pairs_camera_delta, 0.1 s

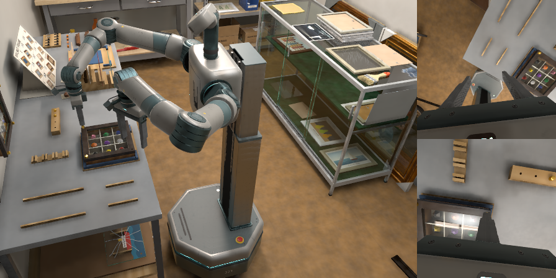R -609 -81 1828, -2 78 63, -30 -60 74, 0. L -282 2 1434, -2 78 63, -83 -36 42, 90. Base. Camera 1190, 2 -78 -63

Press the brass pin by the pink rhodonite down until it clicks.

R: position x=+0 y=+7 z=+6 | L: position x=+0 y=+0 z=+0 | base forward=+0 left=+0 turn_left=+0.0
